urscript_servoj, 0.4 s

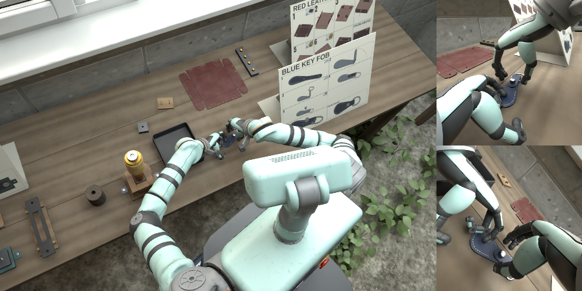R joints 16 46 -23 130 48 -101 82, 437 -252 24, 0 0 -100, 100 -9 0, 35, tips 12 16 104, 21 63 105, 5 63 105. L joints 61 11 -64 72 91 -46 33, 418 -195 4, -52 -42 -74, -66 75 5, 29, tips 13 -11 91, 13 -68 91, 5 -37 62. Torso joints 204. Base. Camera 83 270 1199, 27 -34 -90, -65 -76 9
servoj([0.2776, 0.8102, -0.4015, 2.2624, 0.8369, -1.7558, 1.4339]) # right
rq_move(145) # right
set_thumb([0.012, 0.016, 0.104]) # right
set_index([0.021, 0.063, 0.105]) # right
set_middle([0.005, 0.063, 0.105]) # right
servoj([1.0664, 0.1880, -1.1176, 1.2651, 1.5832, -0.8078, 0.5680]) # left
rq_move(165) # left
set_thumb([0.013, -0.011, 0.091]) # left
set_index([0.013, -0.068, 0.091]) # left
set_middle([0.005, -0.037, 0.062]) # left
set_torso([0.204])
set_base([0.000, 0.000, 0.0000])

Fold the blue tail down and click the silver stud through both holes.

servoj([0.2858, 0.8212, -0.3835, 2.2811, 0.8754, -1.7864, 1.4461]) # right
rq_move(140) # right
set_thumb([0.012, 0.015, 0.104]) # right
set_middle([0.005, 0.064, 0.106]) # right
servoj([1.0660, 0.1834, -1.1214, 1.2549, 1.5845, -0.8114, 0.5707]) # left
rq_move(161) # left
set_index([0.011, -0.069, 0.092]) # left
set_middle([0.005, -0.037, 0.063]) # left
set_base([0.000, 0.000, 0.0003])
